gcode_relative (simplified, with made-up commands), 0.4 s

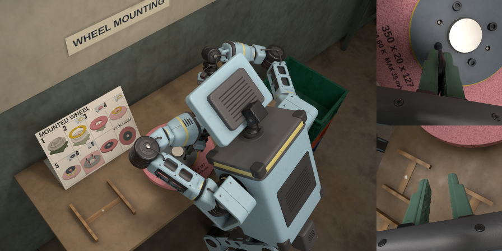R 423 -183 203, -36 41 -84, 88 46 -16, 24. L 344 77 157, 20 23 -95, 74 -67 -1, 5. Base. Camera -182 931 1733, 31 -49 -81, -79 -61 6

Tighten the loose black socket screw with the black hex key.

T2 G91 G1 X3.3 Y4.8 Z-2.0 A-2.5 B1.7 C0.0 S0.0
